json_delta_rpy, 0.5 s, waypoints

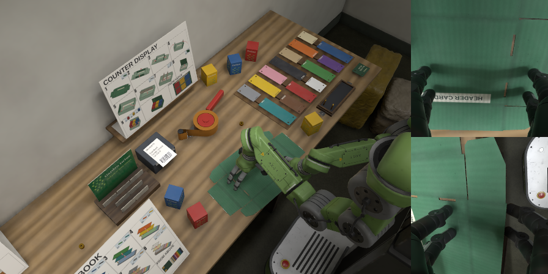R 330 5 5, 34 -6 -94, -92 17 -34, 70, tips 18 -43 147, 18 43 147, -18 43 147, -18 -43 146. L 457 111 29, 1 0 -100, 17 99 0, 126, tips 19 74 146, 18 -74 147, -18 -74 147, -18 74 146. Base. Camera 169 701 1272, 35 -42 -84, -78 -63 -1

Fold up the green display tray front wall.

{"right": {"position": {"x": 8.4, "y": -2.2, "z": 25.9}, "rotation": {"roll": 0.1, "pitch": 0.1, "yaw": 0.0}, "index": {"index_x": 0.0, "index_y": -0.5, "index_z": -0.3}, "middle": {"middle_x": 0.0, "middle_y": -0.4, "middle_z": -0.3}, "ring": {"ring_x": 0.0, "ring_y": -0.2, "ring_z": 0.0}}, "left": {"position": {"x": -17.8, "y": 3.4, "z": -21.8}, "rotation": {"roll": 0.0, "pitch": 0.5, "yaw": 0.0}, "thumb": {"thumb_x": -0.3, "thumb_y": 0.3, "thumb_z": -0.6}, "index": {"index_x": 0.0, "index_y": -0.1, "index_z": -0.1}, "middle": {"middle_x": 0.0, "middle_y": 0.0, "middle_z": -0.5}, "ring": {"ring_x": 0.0, "ring_y": -0.1, "ring_z": -0.1}}}
